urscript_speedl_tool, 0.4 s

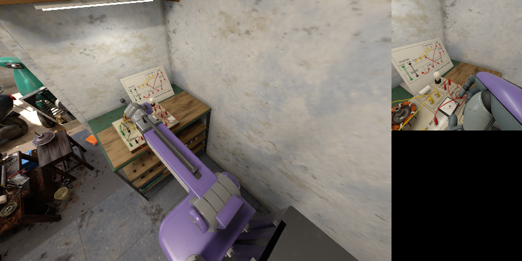R -353 576 652, -51 79 33, 56 1 83, 20, tips 17 20 105, 17 75 105, 6 36 87, -9 31 78, -18 32 71. Base. Head -42 50. Camera 1673, 0 76 65, 100 0 0

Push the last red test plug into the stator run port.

halt
